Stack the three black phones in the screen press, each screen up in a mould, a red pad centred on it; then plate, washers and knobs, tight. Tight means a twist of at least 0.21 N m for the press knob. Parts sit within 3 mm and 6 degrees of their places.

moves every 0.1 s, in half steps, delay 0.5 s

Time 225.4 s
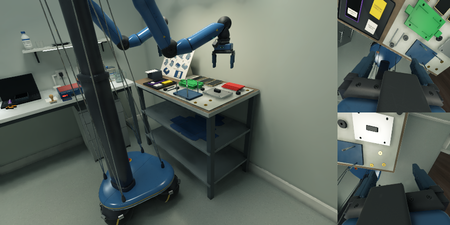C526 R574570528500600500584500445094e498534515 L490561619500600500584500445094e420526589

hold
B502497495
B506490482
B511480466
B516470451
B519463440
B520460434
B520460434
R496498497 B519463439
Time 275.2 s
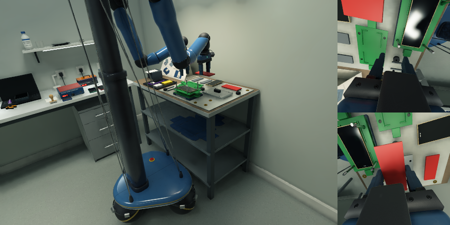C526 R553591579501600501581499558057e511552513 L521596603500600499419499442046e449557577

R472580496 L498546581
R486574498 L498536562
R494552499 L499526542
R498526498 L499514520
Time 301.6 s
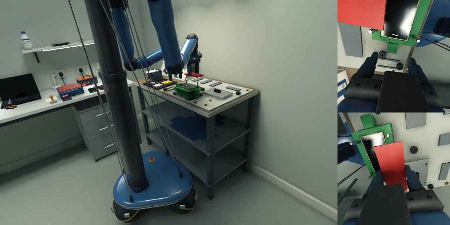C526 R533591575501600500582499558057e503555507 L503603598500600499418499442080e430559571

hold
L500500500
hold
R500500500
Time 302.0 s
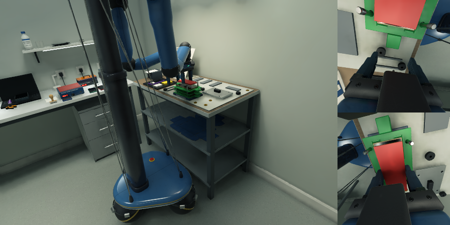C526 R523602573500600500582500557057e497558499 L499610602500600500418500442080e427559569

R500504502
R500510502
R500514502
R500514500500500500511
hold
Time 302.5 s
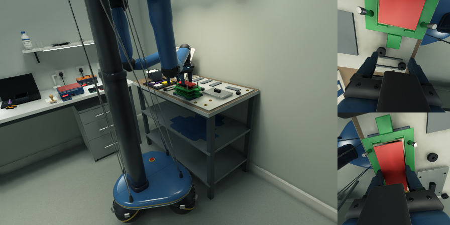C526 R522604573500600500582500558057e497558498 L499610602500600500418500442080e427559569

hold
hold
hold
R500500500
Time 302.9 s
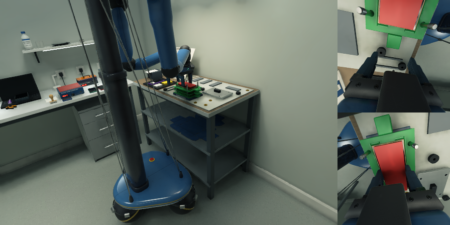C526 R523607574500600500582500558057e497558499 L499610602500600500418500442080e427559569

hold
hold
R510478498
R523454495500500500470
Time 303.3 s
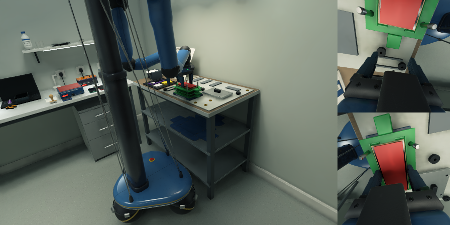C526 R523607574500600500582500557068e497558498 L499610602500600500418500442080e427559569

R546442491
R569446486
R588462483
R596482481
R598500479
R598514479
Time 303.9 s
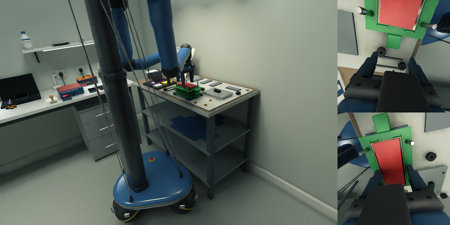C526 R525602573500600500582500558068e497558499 L499610602500600500418500442080e427559569

R592534482
R583552485
R575562483
R569562486
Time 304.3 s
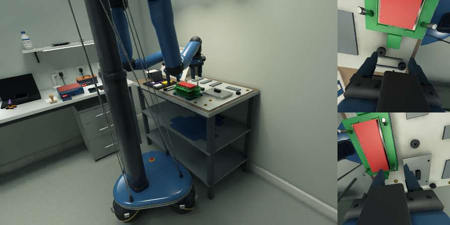C526 R543594570500600500582500558044e504556503 L499610602500600500418500442080e427559569

R552550490
R533536493
R517518497
hold
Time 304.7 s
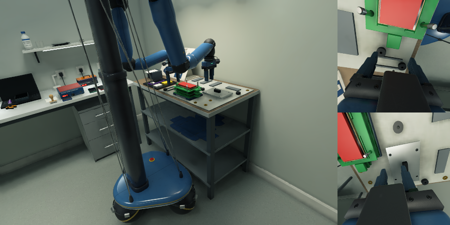C526 R563601565499600500582500558038e511554505 L499610602500600500418500442080e427559569

R498500500
hold
hold
hold
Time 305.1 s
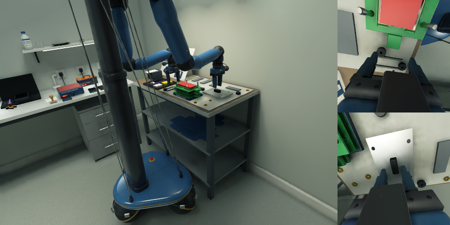C526 R575612563499600500582500558038e517552507 L499610602500600500418500442080e427559569

R495516503500498500500
R493532505
R493536503
R498532500
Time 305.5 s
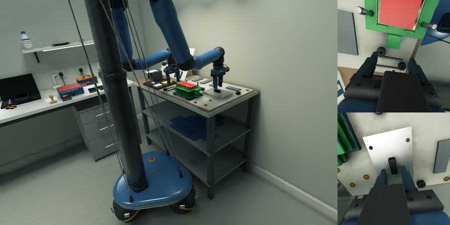C526 R575613562500600500582500558038e517552507 L499610602500600500418500442080e427559569

R500520500
R500506500
hold
R498500500500500500462
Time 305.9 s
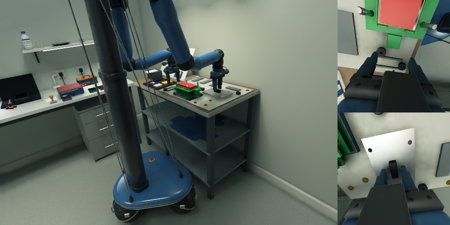C526 R574617563500600500581500558038e517552507 L499610602500600500418500442080e427559569

hold
hold
hold
hold
hold
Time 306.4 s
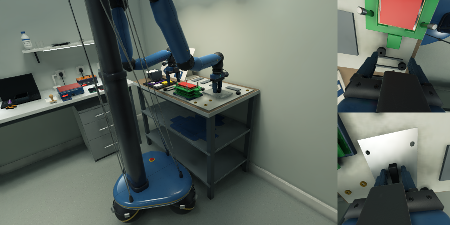C526 R574621563500600500581500558038e517552508 L499610602500600500418500442080e427559569

hold
hold
hold
hold
R496474499
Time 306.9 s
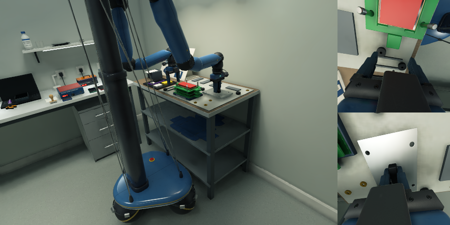C526 R574621563500600500581500558020e517552508 L499610602500600500418500442080e427559569

R492446501
R489418504
R485398504
R479394505
R469404507
R448432512
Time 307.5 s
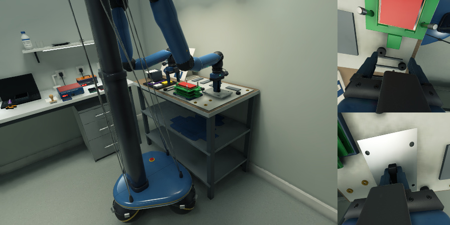C526 R574618563500600500581500558020e517552507 L499610602500600500418500442080e427559569

R427460515
R410480518
R400490519
R396496520
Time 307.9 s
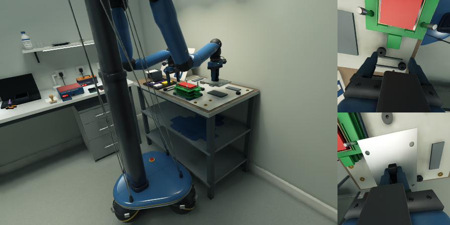C526 R570598564500600500581500558020e515553507 L499610602500600500418500442080e427559569

R398498521
R400500519
R408506518
R429514513500502500500
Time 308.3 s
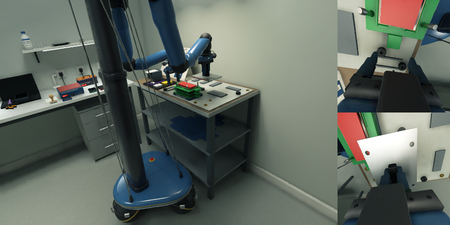C526 R553591568500600500581500558020e509554506 L499610602500600500418500442080e427559569

R454516509
R479510505
hold
R500496500
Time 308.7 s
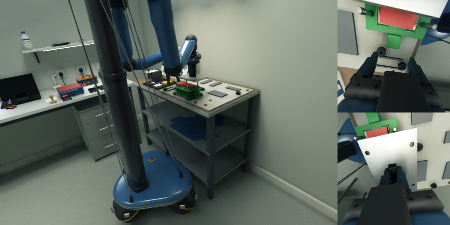C526 R531591572500600500581500558020e501557502 L499610602500600500418500442080e427559569

hold
hold
R500502502
R500508502
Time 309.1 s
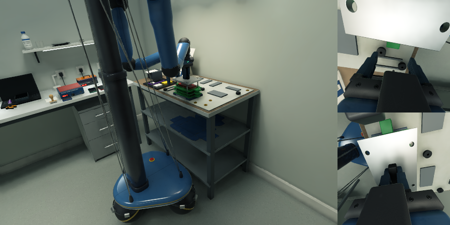C526 R522595573500600500582500557020e497557500 L499610602500600500418500442080e427559569

R500514500
R500520500
R500524500
R498528498500500500513
R498518500
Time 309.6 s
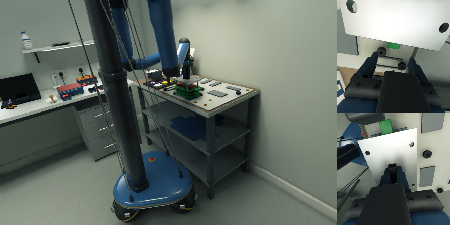C526 R522595574500600500582500557020e497557500 L499610602500600500418500442080e427559569

hold
hold
hold
hold
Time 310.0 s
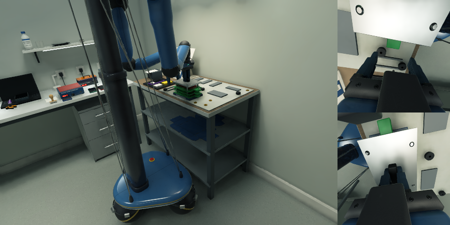C526 R523599574500600500582500557020e497557500 L499610602500600500418500442080e427559569

R500500498
hold
hold
hold
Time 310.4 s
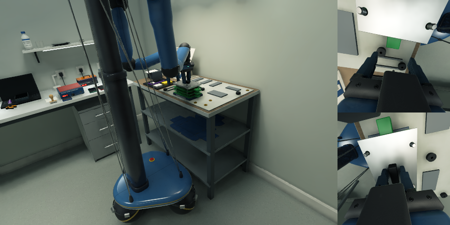C526 R522603574500600500582500557033e497558499 L499610602500600500418500442080e427559569

R501476496
R504454488500502500503
R505450479500504500500
R508462465500508500500
R515482444500512500500
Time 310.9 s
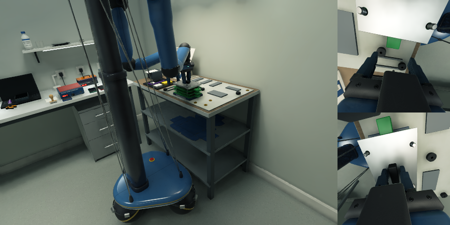C526 R522603574500600500582500557033e497558499 L499610602500600500418500442080e427559569

R522500424500516500500
R526506411500518500500
R527506407500520500500
R523510417498518500500
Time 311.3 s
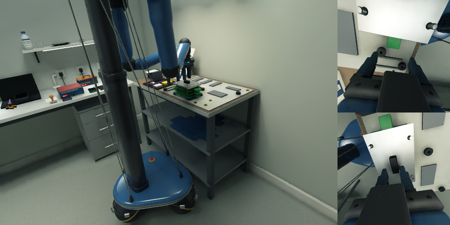C526 R523594570501600500583499556033e497558498 L499610602500600500418500442080e427559569

R519520430498514500500
R515548446500512500500 L500500500
R512576459500510500500
R508588473498506500500
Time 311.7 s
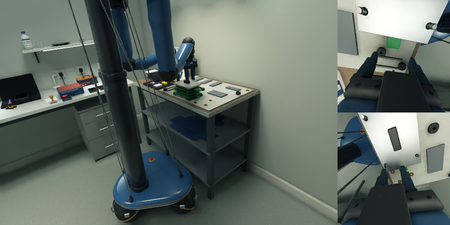C526 R528593553500600501589499545036e494559487 L499610602500600500418500442080e427559569

R504588484
R502572490500502498500
R501548494
R500522498
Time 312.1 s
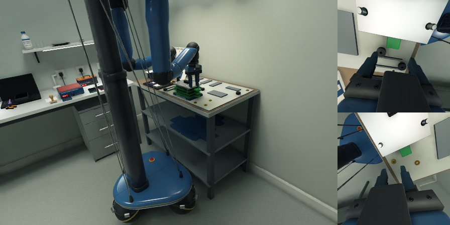C526 R532601539500600501594500535036e487559476 L499610602500600500418500442080e427559569

R500506500500500500500
hold
hold
hold
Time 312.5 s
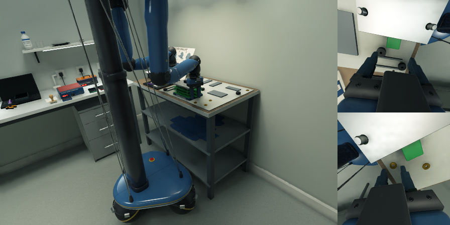C526 R533619535500600500595500532036e484558472 L499610602500600500418500442080e427559569

hold
hold
R500498502
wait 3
R498512502
R494522501
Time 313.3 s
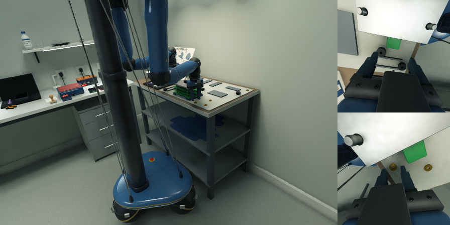C526 R533621535500600500595500532036e483558472 L499610602500600500418500442080e427559569

R496524501
R498522500
R500514500
hold
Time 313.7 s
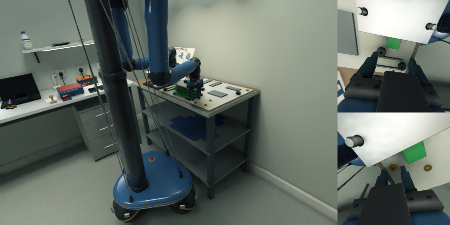C526 R533621536500600500595500532036e484558472 L499610602500600500418500442080e427559569

hold
R500500500500500500464
hold
hold
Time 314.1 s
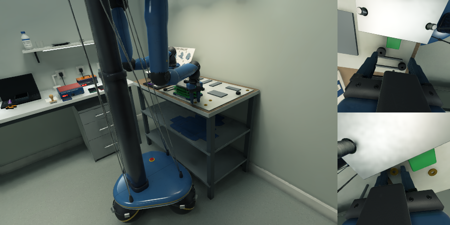C526 R532626536500600500595500532036e484559472 L499610602500600500418500442080e427559569

hold
hold
hold
hold
hold
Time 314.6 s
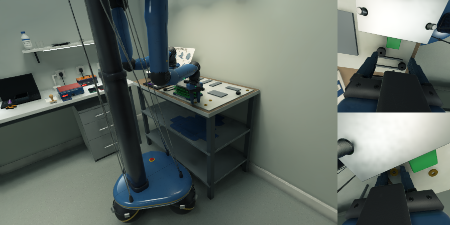C526 R532626536500600500595500532027e484559472 L499610602500600500418500442080e427559569

R517482497500510500500 L510476489498494498460
R538466492500520500500 L520450477496490497460
R567468488500534500500 L534434461493482495460
R588480483500548500500 L549432447489474492500
R600490481500554500500 L558448438487470490500
R602496479498554500500 L565468433488468488465
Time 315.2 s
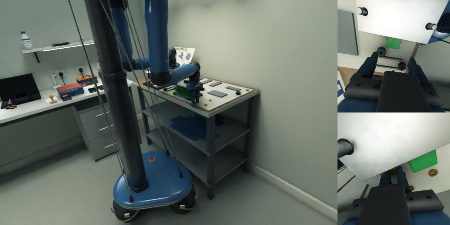C526 R532626536500600500595500532020e484559472 L499609602500600500419500442080e427559569

R602500479498554500500 L566480429490466486500
R602502479498554498500 L566484429490466484500
R600504479498552498500 L565490431490466484500
R592506482500550500500 L565492431490466484500
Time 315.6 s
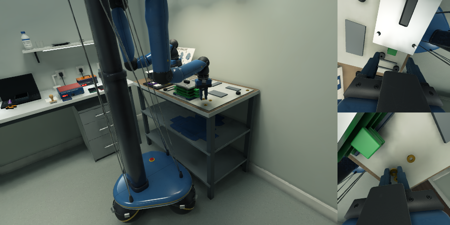C526 R548620533500600501600500502020e487559478 L508596592505600495429500429063e431559571

R573510487500540500500 L567494432490466484500
R550512490500526498500 L567498432493466483500
R523508494500512498500 L567500434495466483500
L565504435497466481500
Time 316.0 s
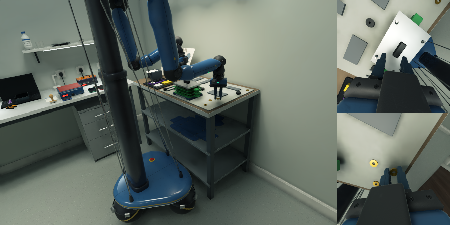C526 R571620528500600500593500462020e500559487 L522591577518598490449500414036e436559571

L565512435497466481500
L562526437499466482500
L559552444500470484500
L550578453500476486500
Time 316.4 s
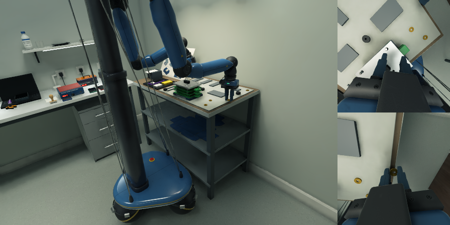C526 R585623525500600500580500439020e512556492 L537590562531595491473500404035e441558570

L538590463500480488500
L531592470500484490500
L521576481501488494500
L512552488501494496500
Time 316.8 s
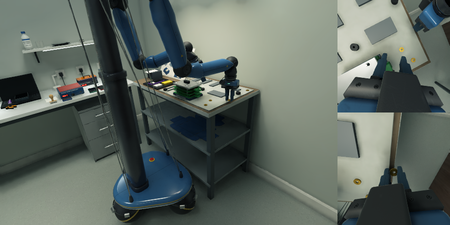C526 R585623525500600500579500439020e512556492 L551595548545590500499500400035e447557566

L505528495500498498500
hold
hold
hold
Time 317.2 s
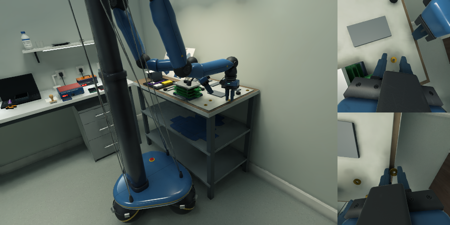C526 R585623525500600500579500439020e512556492 L559614540551586507514500401035e453556562

L498512502
L498524502
L498526502
L500520502
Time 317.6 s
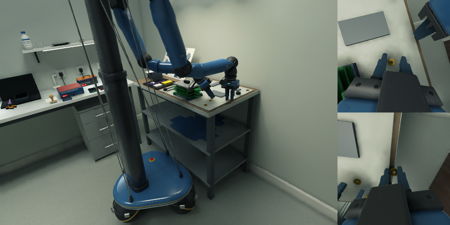C526 R585623525500600500579500439020e512556492 L560619539551585508516500401035e456555560

L500512500
L500504500
hold
L498500500500500500465
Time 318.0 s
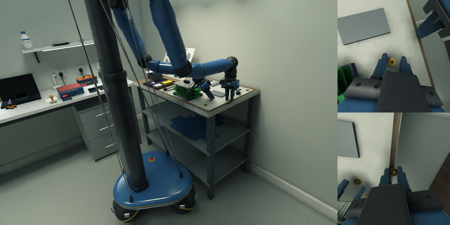C526 R585623525500600500579500439020e512556492 L560622539551585508516500401035e456555560

hold
L500500500
hold
hold
hold
